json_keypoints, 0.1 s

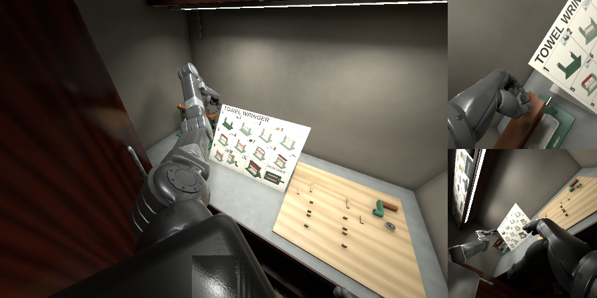R 197 -21 182, -28 96 6, 96 27 3, 96, tips 15 -12 123, 21 106 124, 4 106 125, -13 107 122, -28 104 102. L 317 775 208, 1 0 -100, -100 -4 -1, 18, tips 18 -24 124, 15 -70 125, 7 -45 64, -10 -42 56, -22 -41 52. Base. Head 63 41. Camera 27 78 591, 34 67 -66, 89 -45 0
{"right": {"points": [230.0, -135.7, 174.5, 141.2, -36.5, 179.8, 252.7, -4.7, 183.6], "thumb": [15.0, -12.0, 123.1], "index": [21.1, 105.7, 124.2], "middle": [4.0, 106.3, 125.3], "ring": [-12.5, 106.7, 121.6], "little": [-28.1, 104.4, 102.2]}, "left": {"points": [316.3, 774.6, 328.5, 298.0, 773.8, 208.3, 336.0, 775.4, 208.6], "thumb": [18.5, -24.2, 124.3], "index": [14.9, -69.9, 125.4], "middle": [6.7, -44.5, 63.6], "ring": [-9.8, -42.3, 56.1], "little": [-22.0, -41.2, 51.7]}, "base": [0.0, 0.0, 0.000], "head": [1.100, 0.720]}

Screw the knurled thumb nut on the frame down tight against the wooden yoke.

{"right": {"points": [230.1, -135.6, 174.3, 141.3, -36.4, 179.9, 252.7, -4.6, 183.7]}, "left": {"points": [316.2, 774.6, 328.7, 293.6, 773.7, 208.6, 340.2, 775.6, 208.8], "thumb": [16.2, -17.3, 124.3], "index": [14.9, -75.5, 125.4], "middle": [6.7, -44.1, 69.8], "ring": [-9.8, -41.3, 60.7], "little": [-21.4, -40.6, 55.3]}}
